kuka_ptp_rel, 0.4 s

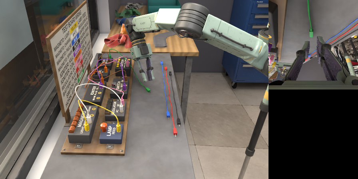R joints -14 119 114 85 59 105 3, 687 -116 64, -26 48 -84, -88 -47 0, 18. Torso joints 606. Base. Camera 697 854 594, 5 -85 -52, -100 -4 -2

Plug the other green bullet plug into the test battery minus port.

PTP_REL {A1 -0.27, A2 -0.89, A3 0.53, A4 -0.22, A5 0.57, A6 -0.68, A7 0.16}
